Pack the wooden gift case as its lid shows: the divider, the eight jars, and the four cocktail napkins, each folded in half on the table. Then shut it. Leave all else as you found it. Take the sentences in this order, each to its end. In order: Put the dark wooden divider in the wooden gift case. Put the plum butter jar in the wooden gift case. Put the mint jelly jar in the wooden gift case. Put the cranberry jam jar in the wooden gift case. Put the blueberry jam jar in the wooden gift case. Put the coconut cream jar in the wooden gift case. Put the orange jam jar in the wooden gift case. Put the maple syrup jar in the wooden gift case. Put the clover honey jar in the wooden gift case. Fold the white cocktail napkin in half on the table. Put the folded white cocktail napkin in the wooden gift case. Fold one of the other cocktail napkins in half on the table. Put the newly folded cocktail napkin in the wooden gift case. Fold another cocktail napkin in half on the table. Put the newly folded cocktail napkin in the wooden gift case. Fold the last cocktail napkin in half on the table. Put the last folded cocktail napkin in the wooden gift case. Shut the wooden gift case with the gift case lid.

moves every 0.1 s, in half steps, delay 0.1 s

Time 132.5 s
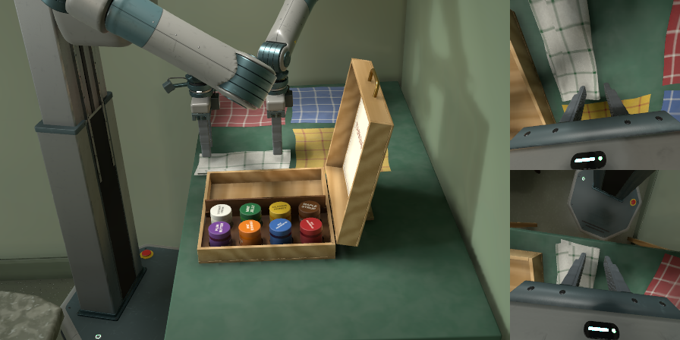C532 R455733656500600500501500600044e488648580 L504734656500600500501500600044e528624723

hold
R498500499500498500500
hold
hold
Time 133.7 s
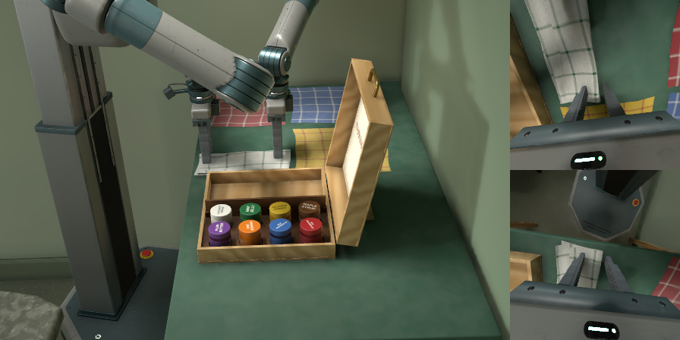C532 R455738654500600500500500600049e487649579 L504737656500600500501500600037e527626725

R500506500 L498506501
R498504501500500500495 L498504499500500500497
R496502501 L498502501
R497502503500500500496 L498500501500500500497
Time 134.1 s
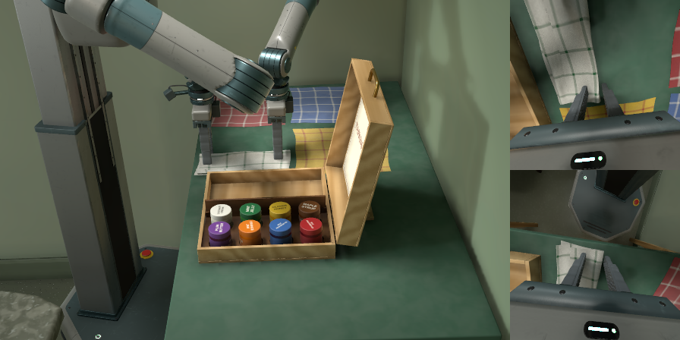C532 R456738654500600500500500600044e486650579 L504738656500600500501500600034e527627725

R497502505
R497502505502500499495 L497500503500500500496
R498502507
R498502507502500499494 L497500503502500499497
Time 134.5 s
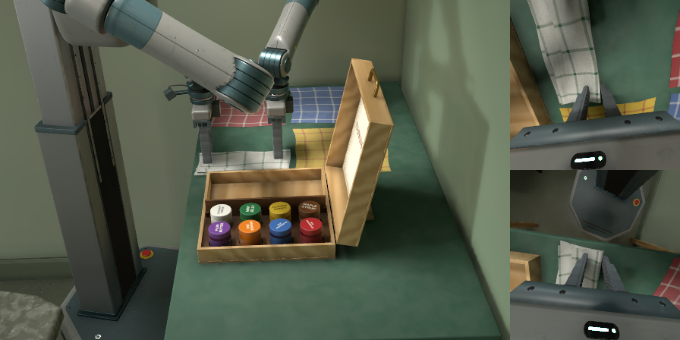C532 R455739655500600499500501600035e487650580 L504738656500600499501501600027e527627725

L499500502
R498502507500500500496 L499500502500500500496
hold
R498502507502500499494 L499500504500500500497
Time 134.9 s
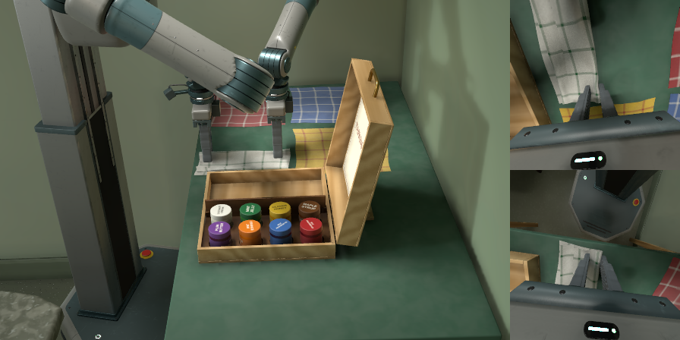C532 R455739655500600499500501600026e487650580 L504738656500600500501500600021e527627725

R498502507
R498502507502502499496 L499500502502500499497
L499500502
R497502505500500500495 L499500502500500500497
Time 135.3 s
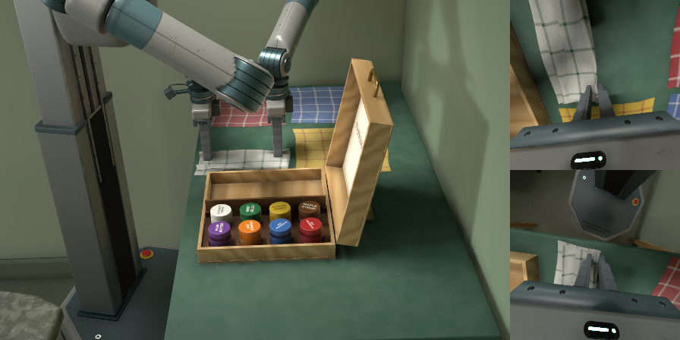C532 R455738656500600500501500600017e487650581 L504738656500600500501500600015e527627725

R498502507
R498502507502500499496 L499500504500500500496
R498502507
R497502505502500499495
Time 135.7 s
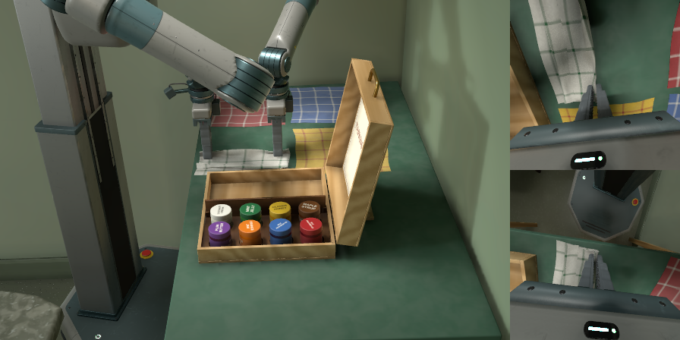C532 R455738657500600499501501600007e487651582 L504738657500600499501501600009e527627726

R498502507 L499500502
R498502509500500500500 L499500504
hold
hold
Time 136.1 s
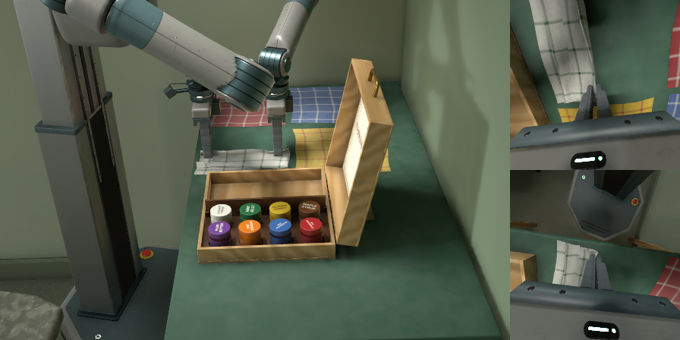C532 R455738657500600499500501600002e487651582 L504738657500600500501500600009e527627726

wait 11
R498500501 L498498501
R498496501 L498494501
R498492499 L498492499
R498490499 L497488497
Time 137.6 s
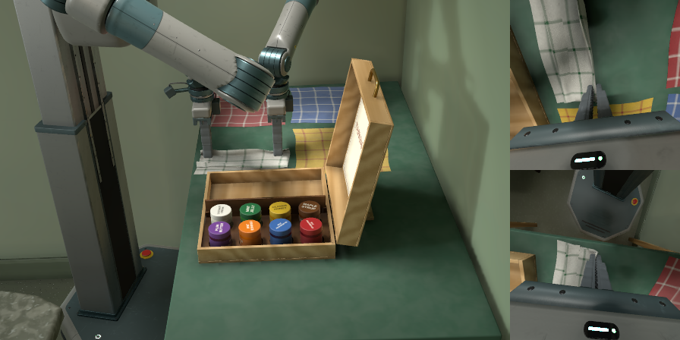C532 R455738658500600499501501600002e487651583 L504738657500600500501500600009e527627726

R497490497 L497488497
R497490497 L499488496
R499486496 L499486496
R499482496 L499482496e504484493
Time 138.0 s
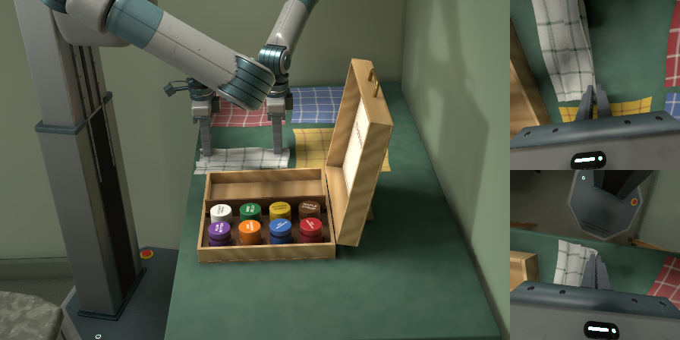C532 R455737657500600500501500600002e487650582 L504737657500600500501500600009e527626726

R499480496 L497480497
R497480497 L497480497
R498480499 L497480497
R498482499 L499480496
